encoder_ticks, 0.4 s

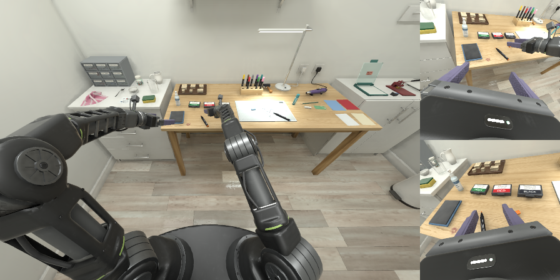R joints -30 73 -48 52 86 22 112, 869 -7 102, 80 31 -52, 36 -93 0, 66. L joints -43 12 -60 110 58 30 91, 632 244 214, 73 -34 -60, -42 -91 0, 110. Torso joints 424. Camera 52 1 682, 68 0 -74, -1 -100 0
1707,2879,1506,2641,3023,2301,3319,66,1557,2182,1370,3295,2708,2387,3087,110,424

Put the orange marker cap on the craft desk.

1798,2830,1601,2616,3180,2243,3087,66,1557,2183,1370,3295,2708,2387,3088,110,424
